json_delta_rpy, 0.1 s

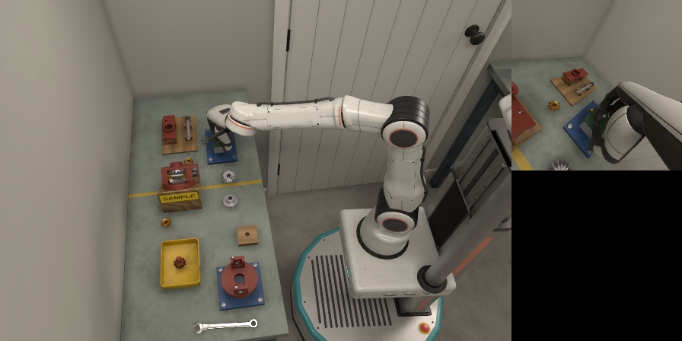R 588 -281 75, 3 -5 -100, 40 -91 6, 1, tips 22 50 155, 27 81 157, 9 63 91, -14 60 81, -32 58 74. Base. Camera 503 617 1147, -2 -59 -81, -100 4 0

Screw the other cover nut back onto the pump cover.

{"arm": {"grip": 0.07, "thumb": {"thumb_x": 1.0, "thumb_y": -2.0, "thumb_z": 0.0}, "index": {"index_x": -0.7, "index_y": 5.5, "index_z": -0.4}, "middle": {"middle_x": 0.0, "middle_y": -1.0, "middle_z": 6.9}, "ring": {"ring_x": 0.7, "ring_y": -3.8, "ring_z": 4.3}, "little": {"little_x": 0.5, "little_y": 0.1, "little_z": 1.7}}}
